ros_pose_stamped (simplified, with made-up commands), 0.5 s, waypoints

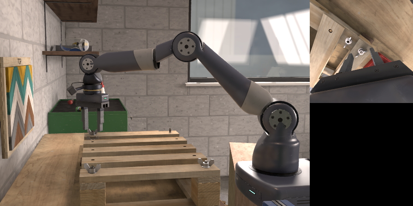R 647 -215 160, 0 -1 -100, 80 -60 1, 53. Base. Camera 634 1034 403, -16 -98 -13, -99 17 1
pose: {position: {x: 0.6469, y: -0.2148, z: 0.1601}, orientation: {x: 0.894, y: 0.448, z: -0.001, w: 0.003}}
gripper: {position: 0.0526}
base: {forward: 0.0000, left: 0.0000, turn_left: 0.000}

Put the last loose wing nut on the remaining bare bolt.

pose: {position: {x: 0.6472, y: -0.1631, z: 0.1666}, orientation: {x: 0.711, y: 0.704, z: 0.000, w: 0.003}}
base: {forward: 0.0000, left: -0.0001, turn_left: 0.000}
